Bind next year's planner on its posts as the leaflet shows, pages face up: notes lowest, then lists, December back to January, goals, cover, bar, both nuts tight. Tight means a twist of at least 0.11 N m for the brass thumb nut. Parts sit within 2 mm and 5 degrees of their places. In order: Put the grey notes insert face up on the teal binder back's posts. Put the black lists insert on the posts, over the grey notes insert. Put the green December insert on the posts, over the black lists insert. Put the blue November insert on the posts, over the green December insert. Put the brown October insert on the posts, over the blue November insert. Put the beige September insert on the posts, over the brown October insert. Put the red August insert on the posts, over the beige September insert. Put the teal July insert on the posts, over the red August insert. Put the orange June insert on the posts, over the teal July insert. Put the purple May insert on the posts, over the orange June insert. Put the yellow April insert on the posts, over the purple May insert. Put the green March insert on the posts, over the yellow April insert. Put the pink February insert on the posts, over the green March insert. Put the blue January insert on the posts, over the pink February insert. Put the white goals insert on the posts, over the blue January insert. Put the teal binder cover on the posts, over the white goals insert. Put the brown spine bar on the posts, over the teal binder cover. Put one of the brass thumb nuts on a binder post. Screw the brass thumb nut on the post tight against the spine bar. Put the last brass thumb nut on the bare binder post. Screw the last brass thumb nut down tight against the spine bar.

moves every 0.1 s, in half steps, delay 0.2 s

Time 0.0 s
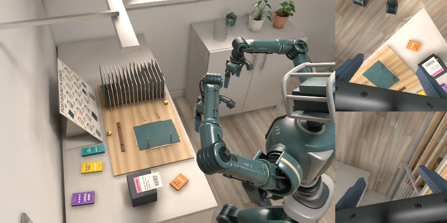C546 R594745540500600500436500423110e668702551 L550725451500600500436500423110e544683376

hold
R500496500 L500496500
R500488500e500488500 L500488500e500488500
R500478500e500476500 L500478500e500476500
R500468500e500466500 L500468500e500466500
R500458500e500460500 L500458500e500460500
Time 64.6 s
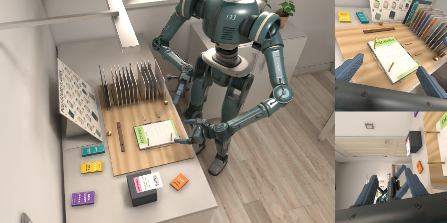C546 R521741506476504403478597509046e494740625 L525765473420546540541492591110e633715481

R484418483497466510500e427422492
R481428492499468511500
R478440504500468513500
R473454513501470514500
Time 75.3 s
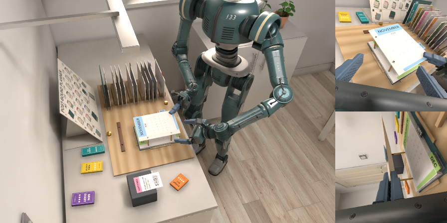C546 R515777511441507420497599511003e530756626 L525765473420546540541492591110e633715481

hold
hold
hold
R501502498504500500500
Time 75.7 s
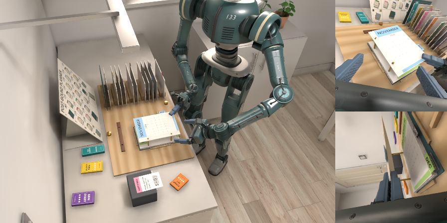C546 R515778511441507420497599511003e530756626 L525765473420546540541492591110e633715481

R501506498508498502500
R501508498510498503500
R500510496512500504500
R500506496512500504500
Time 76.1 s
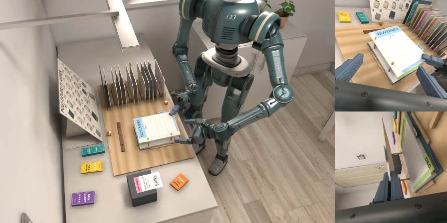C546 R515779511441509420496599514003e530756626 L525765473420546540541492591110e633715481

R502506496510500503540
R499506497506500501540
R498502499503500499540
R499500502502500501540
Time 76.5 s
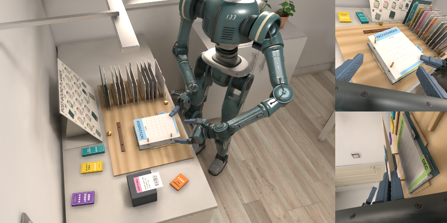C546 R515781510440514421494597522012e531756625 L525765473420546540541492591110e633715481

R500500500500500500540
R500500500500500500540
R500500500500500500537
hold
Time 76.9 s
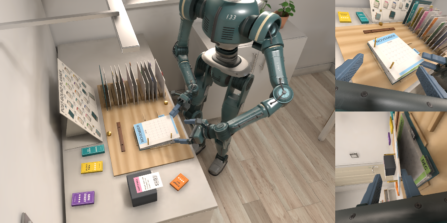C546 R515781510441515421494597523048e531756625 L525765473420546540541492591110e633715481

hold
hold
hold
hold
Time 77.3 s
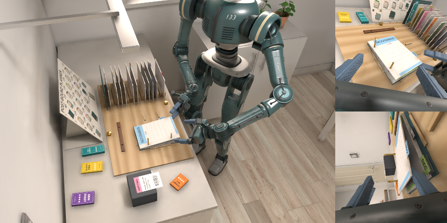C546 R515781510441515421494597523081e531756625 L525765473420546540541492591110e633715481

hold
hold
Re486498497
R500498500e466494491
Re456492485
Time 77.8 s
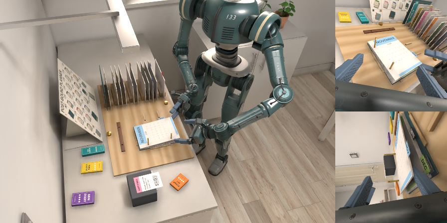C546 R515781510441515421494597523081e530756625 L525765473420546540541492591110e633715481

Re455490482
R501500503e458488484
R511496517e475492500
R525494534
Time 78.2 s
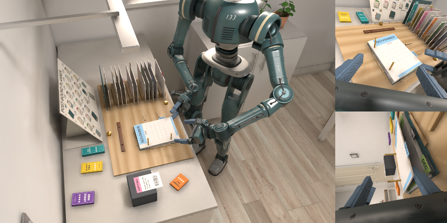C546 R515781510440515421494597523081e521754622 L525765473420546540541492591110e633715481

R540492549
R542488552
R529478531497494501500
R506466501496488503500
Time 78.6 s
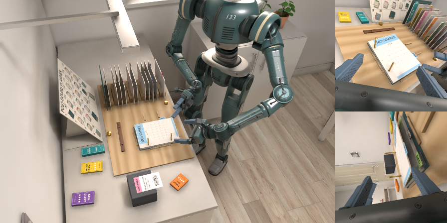C546 R522779519441515421494597523081e522754629 L525765473420546540541492591110e633715481

R493440476494480503500
R488416464493472505460
R488400459493466505460e424470498
R488396459491462504460e416462491
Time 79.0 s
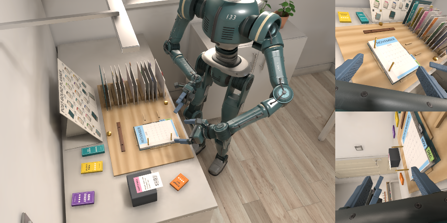C546 R522767516452511413489598518076e514752631 L525765473420546540541492591110e633715481

R489394458491462504460e416456487
R489394458490462506460e421450482
R491394459490462506461e421442478
R489396462492462507500
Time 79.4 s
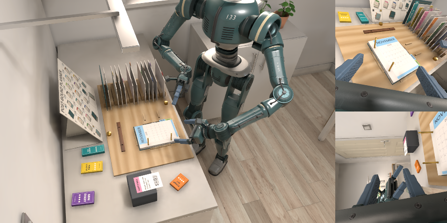C546 R519745507477504403482598508040e497743628 L525765473420546540541492591110e633715481

R489400467493462505500
R486406475494464506500
R485420485495466509500
R484432496496468512500
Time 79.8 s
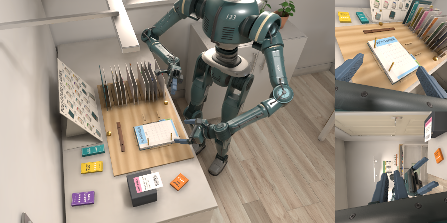C546 R517724501504498400477597497009e482728623 L525765473420546540541492591110e633715481

R481446506499470515500
R480456516500474516500
R477470531501476519500
R475482541502478522500
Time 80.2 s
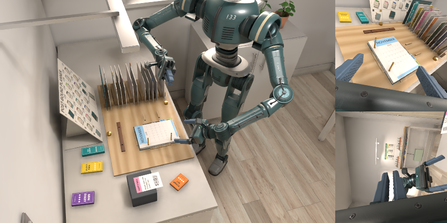C546 R513712501526498403469594490009e472713625 L525765473420546540541492591110e633715481

R474496552503480524500
R473506563504482527500
R469520574504484530500
R467532582506488531500
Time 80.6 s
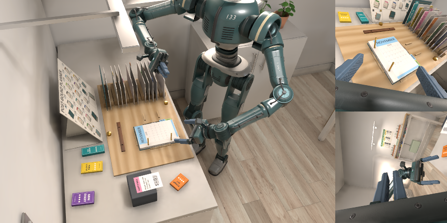C546 R508710512539505408455588486009e469702636 L525765473420546540541492591110e633715481

R467542591507490533500
R467548596509490534500
R463550598508490536500
R463550598508490536500
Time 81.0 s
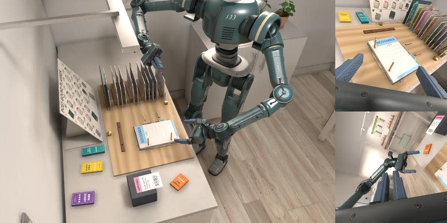C546 R501718531543520412436575486009e471695654 L525765473420546540541492591110e633715481

R463550598508490536500
R463550598509490534500
R462550600509490534500
R462550600508490536500
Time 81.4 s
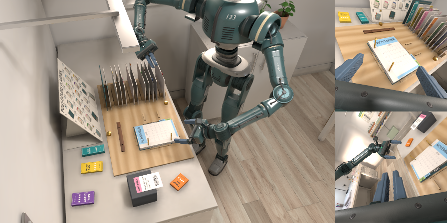C546 R493729552542536416420557484009e478687669 L525765473420546540541492591110e633715481

R462550600508490536500
R460550599509490534500
R460548599509490534500
R460548599508490536500
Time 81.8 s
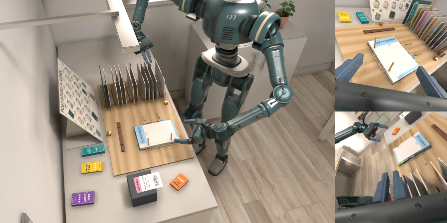C546 R485739573536550421409536481009e486676680 L525765473420546540541492591110e633715481

R460548599508490536500
R460548599507490533500
R461550593504492530500e527486521
R466552584502494526500
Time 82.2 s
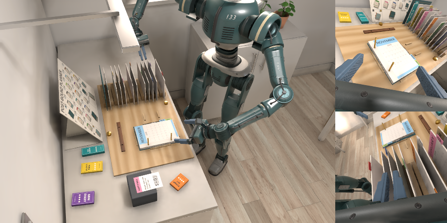C546 R476749594527562427404513476009e492668685 L525765473420546540541492591110e633715481

R476554562496496516500
R485550540490498506500
R493530517491498500500
hold
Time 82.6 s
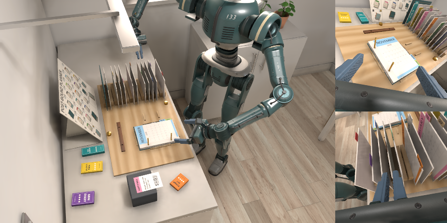C546 R471760607521563425404500473009e494671687 L525765473420546540541492591110e633714481

R503502499500500500500
hold
R500500500
R500500500
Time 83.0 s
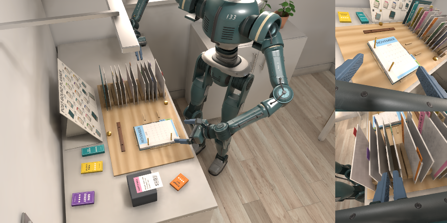C546 R471762608521562424404500473009e493671686 L525765473420546540541492591110e633714481

R503504495
R505510487
R508518477
R509524471
R508524473
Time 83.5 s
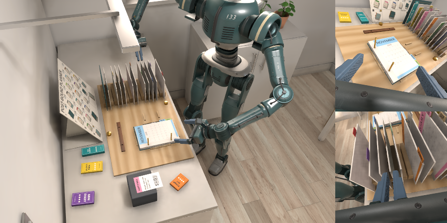C546 R471763606521562424404500473009e492673685 L525765473420546540541492591110e633714481

R505518478
hold
R502502496
hold
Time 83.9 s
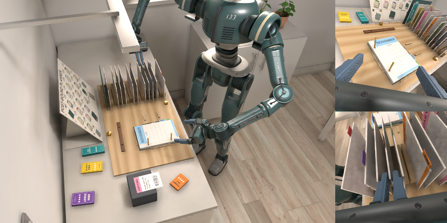C546 R473767601521562424404500473009e489676683 L525765473420546540541492591110e633714481

R500500500500500500491
hold
hold
hold
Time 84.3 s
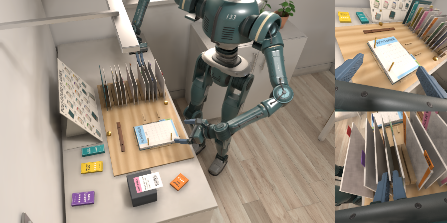C546 R473767601521562424404500473003e489676683 L525765473420546540541492591110e633714481

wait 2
R501484498496500500500
R501464494494500499500
R503430490488500496500
R505404487484500496500
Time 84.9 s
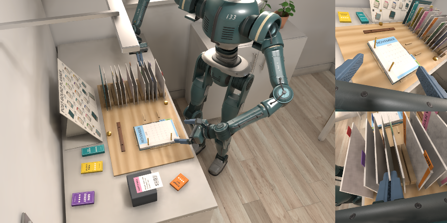C546 R473765601521561423404500473003e490675684 L525765473420546540541492591110e633714481

R504388484481500494500
R503382481481500494500
R503380481481500494500
R506382481479500493500
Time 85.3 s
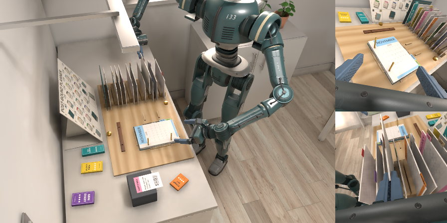C546 R474745598523551417404500473003e498668689 L525765473420546540541492591110e633714481

R505386478479502493500
R503392470480502491500
R499408456482504488500
R497424439484506483500
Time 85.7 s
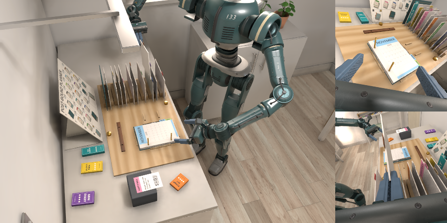C546 R474721593524538411403501474003e505663693 L525765473420546540541492591110e633714481

R492444418489510478500
R489460403491512475500
R488472391490514472500
R486478388491514470500
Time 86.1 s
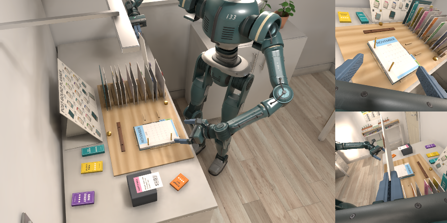C546 R474706579524527407403512478003e498667689 L525765473420546540541492591110e633714481

R485480385494514469500
R483480384494516469500
R483480384492516468500
R482480386492516468500
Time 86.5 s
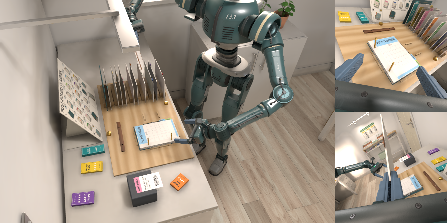C546 R471701556520517403406532486003e483679677 L525765473420546540541492591110e633714481

R484482387494516469500
R487484389493516471500
R493488396493516471500
R497498405493516471500
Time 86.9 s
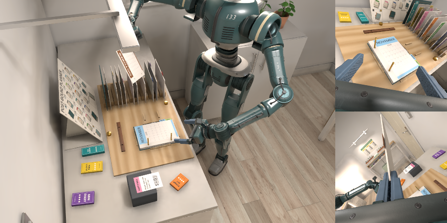C546 R468697532512509401415552494003e472688658 L525765473420546540541492591110e633714481

R502508417493516471500
R509520430494516474500
R513528441494518474500
R522536451494518474500e506562447
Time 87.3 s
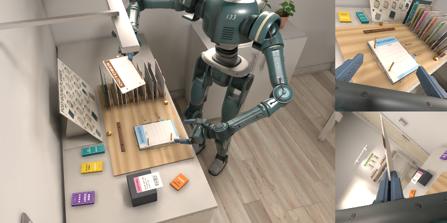C546 R468696513502502400428569500003e467693642 L525765473420546540541492591110e633714481

R530546462493518476500e515576456
R535556473494518477500e523582465
R542564486494520477500e532584474
R548572496494520478500e543588480
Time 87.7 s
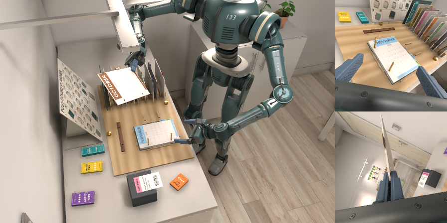C546 R473705503489499401442581505003e470707632 L525765473420546540541492591110e633715481

R556580505495520479500e554594488
R561588513495520479500e562594495
R561592517495520479500
R562592520494520481500
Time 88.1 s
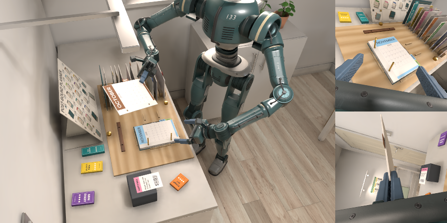C546 R483721503474499403457590510003e481726629 L525765473420546540541492591110e633715481

R562592520495520479500
R564594521495520479500
R562594520495522479500
R562594520495522479500e586550496
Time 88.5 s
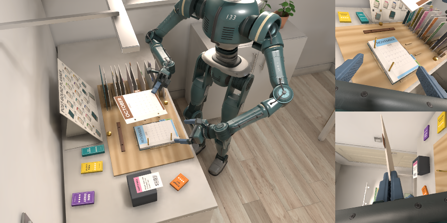C546 R496740507460500408473596512003e498743630 L525765473420546540541492591110e633715481

R563592518494520481500
R561590517494518481500
R546582511497514485500
R530570503499510490500
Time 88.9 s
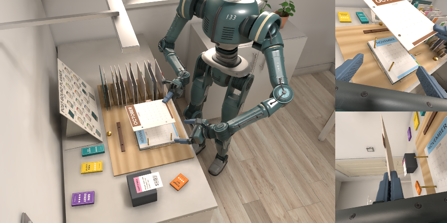C546 R511762511445505417492599511003e516752628 L525765473420546540541492591110e633715481

R512550495
R504532493
R498516495
hold
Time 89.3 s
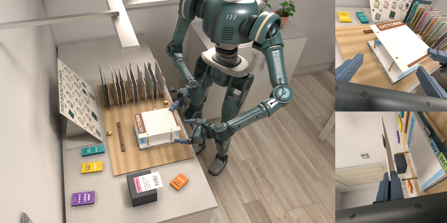C546 R514773511441507419497599511003e523754625 L525765473420546540541492591110e633715481

hold
R500498500
hold
R500500500
R501502498
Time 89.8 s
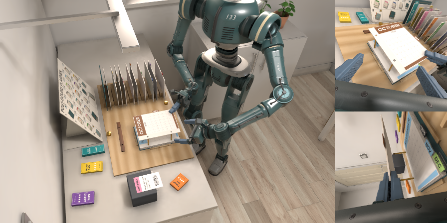C546 R514774511441507419497599511003e523754625 L525765473420546540541492591110e633715481

R501506498
R500510500
R500512500
R500510500
R500510500
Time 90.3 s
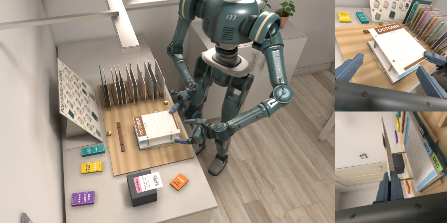C546 R514776511441507419497599511003e523754625 L525765473420546540541492591110e633715481

R500510500
hold
R500502500
hold
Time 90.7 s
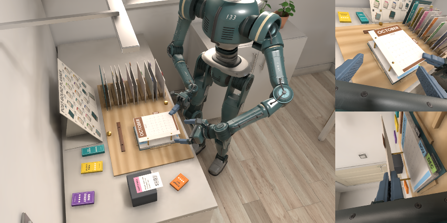C546 R514778511441507419496599511003e523754624 L525765473420546540541492591110e633715481

hold
R501502498504500500500
R501506498508500502500
R501510498510500503500
R501514498512500502500
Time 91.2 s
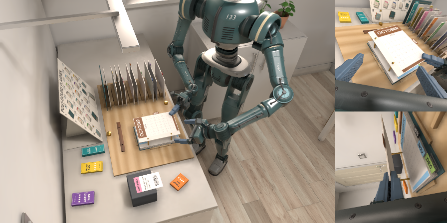C546 R515778511441508419496599512003e523755624 L525765473420546540541492591110e633715481

R502516496517500502500
R500510496514500503540
R501504498508500502540
R499502497502500501540
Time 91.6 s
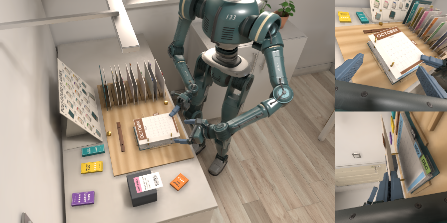C546 R515781510441514420494598521003e524755624 L525765473420546540541492591110e633715481

R498500499500500500540
R500500500500500500540
R499500502500500500540
R500500500500500500535
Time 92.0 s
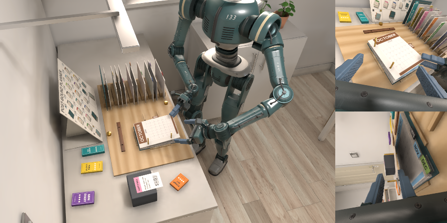C546 R515781510441515421494597522039e524755623 L525765473420546540541492591110e633715481

hold
R500500500
hold
hold
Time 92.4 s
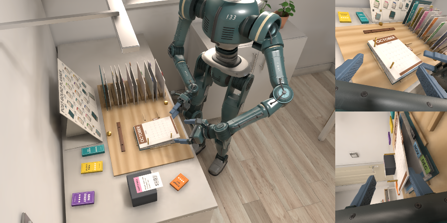C546 R515781510441515421494597522074e524755623 L525765473420546540541492591110e633715481

hold
Re487496495
Re476494489
Re471492487
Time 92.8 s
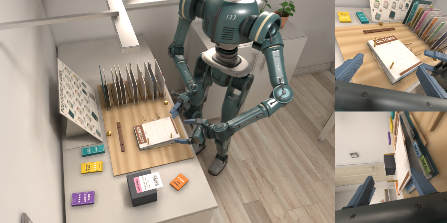C546 R515781510441515421494597522074e523754623 L525765473420546540541492591110e633715481

R504498505
R516494520
R529494539
R539492553
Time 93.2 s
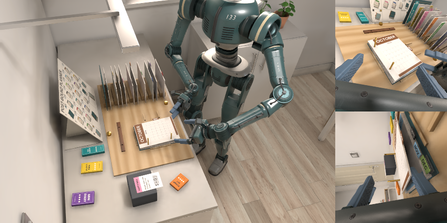C546 R516780512441515421494597522074e520754623 L525765473420546540541492591110e633715481

R539486550499498502500
R522476526499494502500
R503460495498488504500
R495434472498476504500
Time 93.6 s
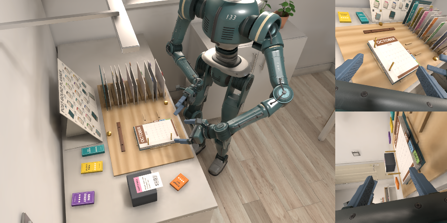C546 R523777521443514419493597522074e521754631 L525765473420546540541492591110e633715481

R491412461498466504460e430474499
R491396459497462505460e418464492
R491394459496462507460e415458486
R491392459496462507460e413450480
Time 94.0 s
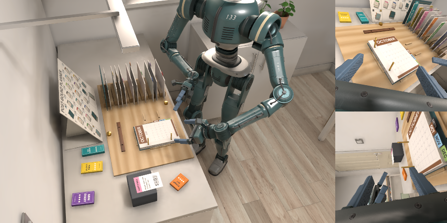C546 R522760514461512409486597519065e508749631 L525765473420546540541492591110e633715481

R492392459497460505460
R491392461497460505463
R491398466497460505500
R487406473498462508500
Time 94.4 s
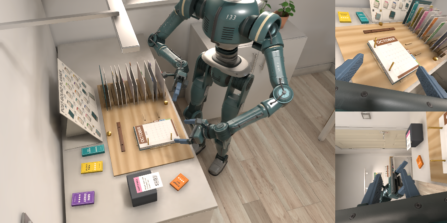C546 R520738505487508401477597511029e490737626 L525765473420546540541492591110e633715481

R483418482500466509500
R479430493501468512500
R474442502502468513500
R467456514503470515500
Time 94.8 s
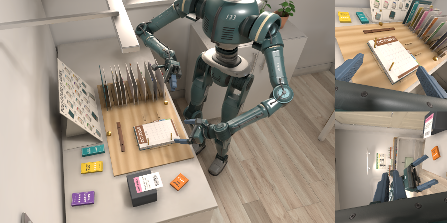C546 R517720501513508401469595503009e475717623 L525765473420546540541492591110e633715481

R460468524504474518500
R457480534505478521500
R452492542504480522500
R448506554506482523500
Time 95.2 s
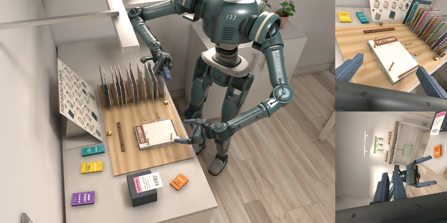C546 R509713506530513405456590498009e467697628 L525765473420546540541492591110e633715481

R442518564506482526500
R438530573507484529500
R434540580506486531500
R433544582506488531500
